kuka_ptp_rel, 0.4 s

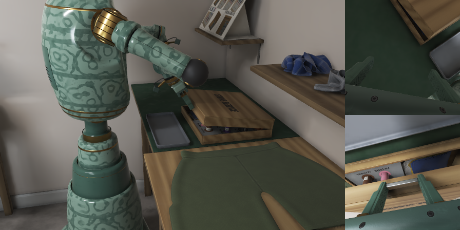R joints 64 38 -97 130 64 -116 -37, 381 -145 115, 50 -9 -86, 17 98 0, 60. L joints 64 53 -74 122 88 -80 34, 426 148 175, 24 -34 -91, -83 -55 -1, 110. Torso joints 386. Base. Camera -203 -1395 630, 35 86 -38, 93 -38 -1

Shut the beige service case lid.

R: PTP_REL {A1 -0.32, A2 0.22, A3 -0.02, A4 -0.11, A5 -0.54, A6 0.71, A7 -0.04}
R: GRIP(57.1)
L: PTP_REL {A1 0.01, A2 0.00, A3 -0.01, A4 0.07, A5 -0.03, A6 -0.04, A7 0.09}
